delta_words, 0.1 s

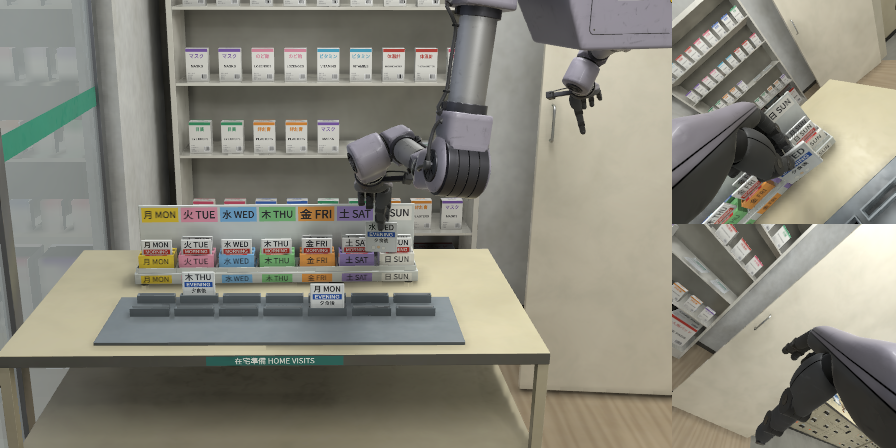R 675 393 2250, 30 89 35, 16 -41 90, 96, tips 15 -12 123, 26 105 124, 5 106 125, -16 106 122, -40 102 103. L 101 534 1722, 2 99 14, -18 14 -97, 0, tips 15 -40 124, 21 -55 125, 5 -54 125, -11 -40 59, -27 -38 54. Base. Camera 700, 0 30 95, 100 0 0

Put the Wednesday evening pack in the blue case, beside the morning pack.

L left 20 up 19 away 21 cw 3t502486495i499507498m500507497r500500498l500500499 B500500500
